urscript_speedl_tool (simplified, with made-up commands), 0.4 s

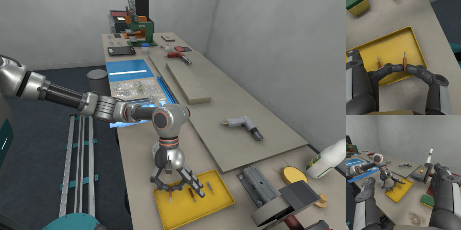R -20 268 14, 56 7 83, 83 -12 -55, 126, tips 0 -75 145, 23 74 147, 0 74 147, -23 74 147. L 36 523 232, 11 84 -54, -99 15 4, 3, tips 0 13 129, 23 -95 136, 0 -7 130, -23 -95 136. Camera 1459, 5 66 75, 100 -8 0

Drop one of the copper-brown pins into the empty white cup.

right: speedl(in_tool([0.000, 0.000, 0.000, 0.00, 0.00, 0.00]), a=5)
right: rq_move(0)
right: set_thumb([0.000, 0.000, 0.000])
right: set_index([0.000, 0.000, 0.000])
right: set_middle([0.000, 0.000, 0.000])
right: set_ring([0.000, 0.000, 0.000])
left: speedl(in_tool([-0.123, 0.041, -0.174, 0.25, 0.02, -0.33]), a=5)
left: rq_move(255)
left: set_thumb([0.000, 0.000, 0.000])
left: set_index([0.000, 0.000, 0.000])
left: set_middle([0.000, 0.000, 0.000])
left: set_ring([0.000, 0.000, 0.000])
